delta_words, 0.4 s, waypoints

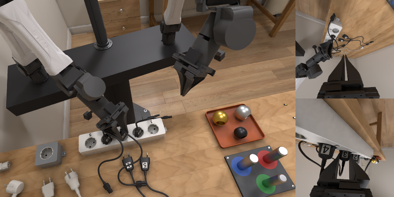R -98 573 245, 67 57 -48, 52 10 85, 28. L 92 400 293, -45 75 -48, 73 0 -69, 3. Camera 628, -2 83 56, 100 2 0

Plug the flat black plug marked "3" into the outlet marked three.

R away 1 tipaway 0 open 15 L up 1 tipaway 0 open 46
